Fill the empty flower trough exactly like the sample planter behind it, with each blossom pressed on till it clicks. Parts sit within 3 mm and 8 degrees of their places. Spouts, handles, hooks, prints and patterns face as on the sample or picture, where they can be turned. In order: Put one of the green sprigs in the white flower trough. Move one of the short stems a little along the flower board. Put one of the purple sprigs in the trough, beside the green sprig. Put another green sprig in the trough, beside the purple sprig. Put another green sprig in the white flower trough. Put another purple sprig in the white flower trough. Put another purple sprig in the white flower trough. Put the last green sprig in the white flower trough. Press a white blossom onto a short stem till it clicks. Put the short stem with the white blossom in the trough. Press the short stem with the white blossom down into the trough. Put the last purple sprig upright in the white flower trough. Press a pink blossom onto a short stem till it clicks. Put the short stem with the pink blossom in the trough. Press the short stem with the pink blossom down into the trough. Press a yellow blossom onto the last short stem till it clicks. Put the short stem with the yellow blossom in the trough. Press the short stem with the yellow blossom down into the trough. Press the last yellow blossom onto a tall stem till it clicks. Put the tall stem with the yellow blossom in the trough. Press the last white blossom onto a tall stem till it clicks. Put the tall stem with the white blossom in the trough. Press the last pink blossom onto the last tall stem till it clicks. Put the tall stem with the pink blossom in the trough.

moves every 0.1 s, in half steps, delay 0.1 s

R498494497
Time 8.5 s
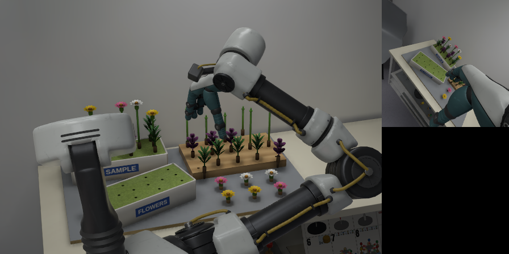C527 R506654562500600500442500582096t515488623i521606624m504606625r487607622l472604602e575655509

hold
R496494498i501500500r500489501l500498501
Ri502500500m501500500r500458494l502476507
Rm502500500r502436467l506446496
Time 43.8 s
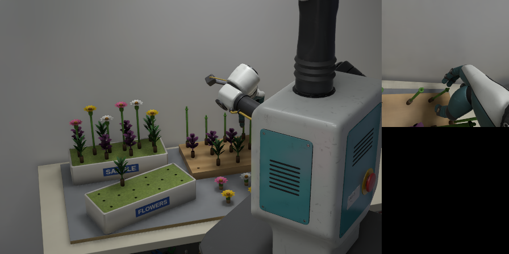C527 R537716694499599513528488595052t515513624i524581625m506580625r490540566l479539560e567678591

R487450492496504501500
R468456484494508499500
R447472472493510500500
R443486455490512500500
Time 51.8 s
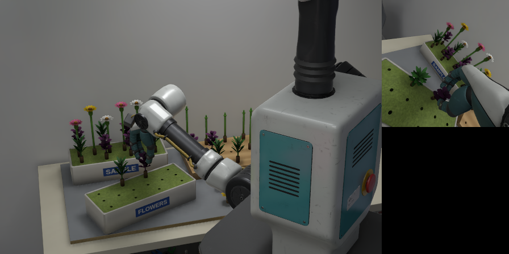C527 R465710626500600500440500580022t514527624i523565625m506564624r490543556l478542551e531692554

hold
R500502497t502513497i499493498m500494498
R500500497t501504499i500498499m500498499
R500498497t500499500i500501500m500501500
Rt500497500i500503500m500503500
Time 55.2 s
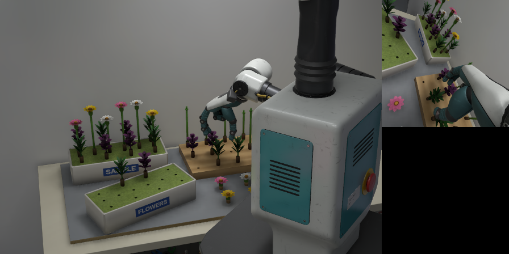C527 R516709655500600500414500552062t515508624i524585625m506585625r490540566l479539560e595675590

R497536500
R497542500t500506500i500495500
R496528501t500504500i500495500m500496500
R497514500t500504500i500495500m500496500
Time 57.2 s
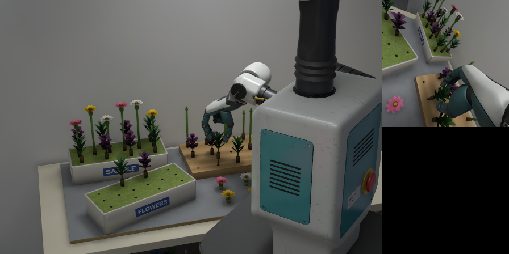C527 R515710656500600500414500552031t515523624i524568625m506569625r490540562l479540557e593676589

R444464467r500500497l500500498
R427468457
R416470450r500501497l500500498
R412470448
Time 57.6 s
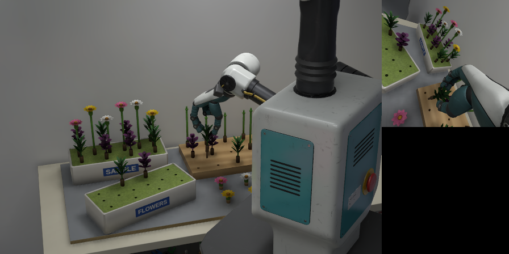C527 R506703650500600500414500552029t514523624i523567625m506568625r491540559l479540554e582681588

R415470448
R420472452r499501499l500501498
R433482460
R448492466
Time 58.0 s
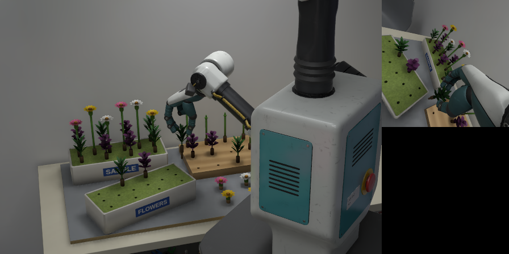C527 R488697640500600500414500552028t514524624i523567625m506567625r490541557l479541552e559688580

R465502476i500494499r500501499
R483514487
R495516494
R500510497
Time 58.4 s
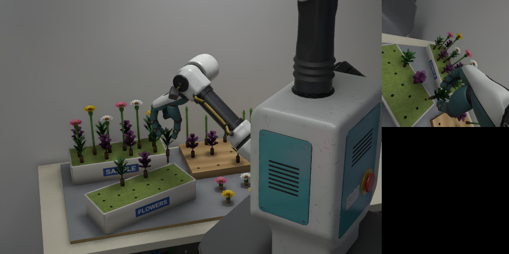C527 R480698635500600500414500552028t514524624i524567625m507567625r490542556l478541551e549689575

hold
hold
hold
R501504494
R501512492t502511498
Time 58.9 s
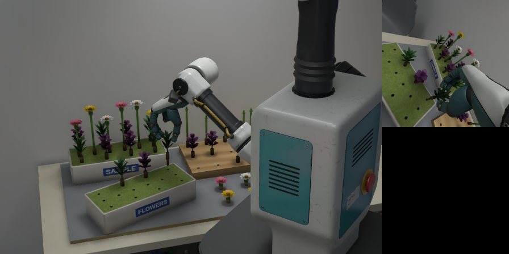C527 R480700635500600500414500552028t514524624i524566625m507567625r490543556l478541551e549690574

R501516492
R499514496
hold
R500500497
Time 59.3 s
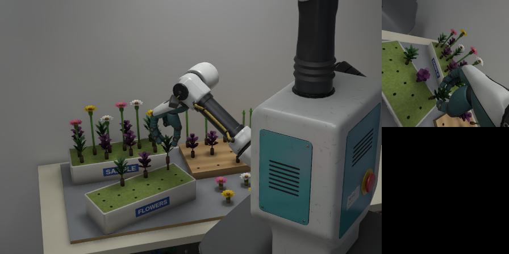C527 R480703635500600500414500552028t515524624i524567625m507567625r490543556l478541551e550691573

hold
hold
hold
R500512500t502516496i499492498m499493498
R498524501t502517496i499491498
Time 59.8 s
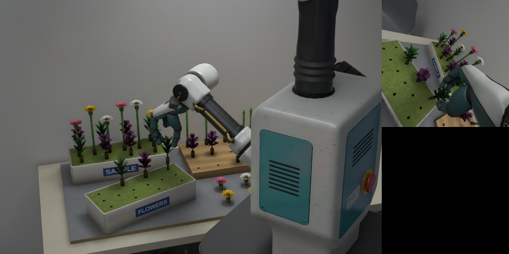C527 R480703635500600500414500552028t515524624i524566625m506567625r490543556l478541551e550691573

R500530500t502518495m499492498
R500526500t502518495i498490497m500492497
R499518498t502520494i498489497m500490497
Rt502519495
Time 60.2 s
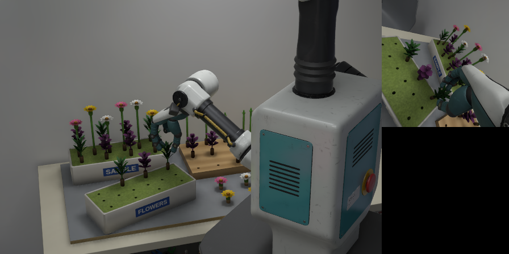C527 R480709635500600500414500552025t515526624i524566625m506566625r490543556l478541551e551692572

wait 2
R500502497t501510498i499495499m500496499
R500498497t500501500i500501500m500501500
Rt500498500i500502500m500502500
Rt500496500i500504500m500504500
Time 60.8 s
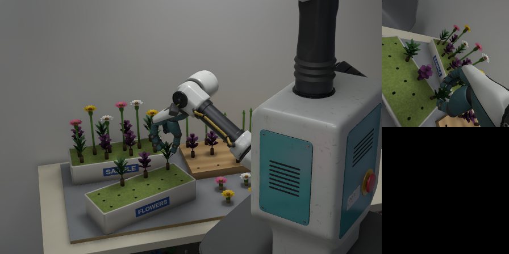C527 R480708635500600500414500552027t515525624i524567625m506567625r490543556l478541551e551692571

R500498497t500490500i500512500m500511500r500499502l500499501
Rt500488500i500513500m500514500r500497503l500498505
Rt500493500i500509500m500509500r500498506l501498505
Rt500498500i500503500m500503500r500499504l501498504
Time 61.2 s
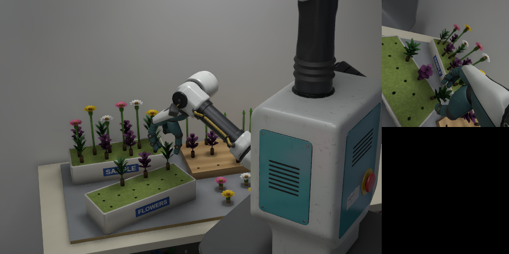C527 R480709635500600500414500552050t515514624i524579626m506579625r490540558l478540554e551692571

Rl501500504
R500486497t500495500i500506500m500505500r500500502l500500503
R500470497r500500502l500500503
R502456499500502500500t500495500r500500502
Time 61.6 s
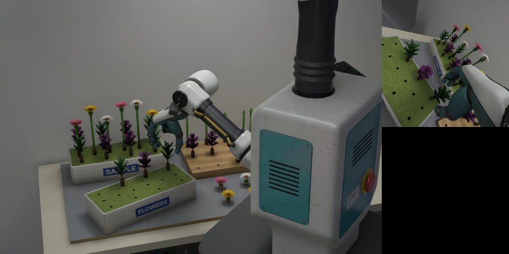C527 R480707635500600500414500552056t515512624i524583626m506582625r490540563l479539558e551692571

R508452501500504500500r500500502
R520460507500508500500r500500502
R539476516500514500500r500500502
R562490527500520500500
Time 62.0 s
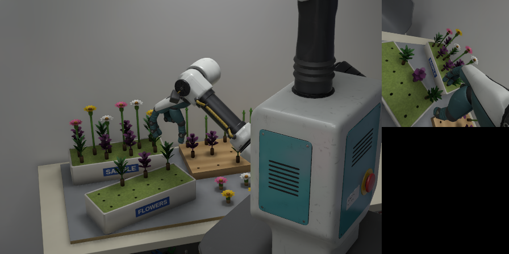C527 R482700637500600500417500555062t515508624i524586625m506585625r490540565l479539560e551690574

R579500534500526500500
R590506538500530500500
R594508540500534500500
R595508542500538500500
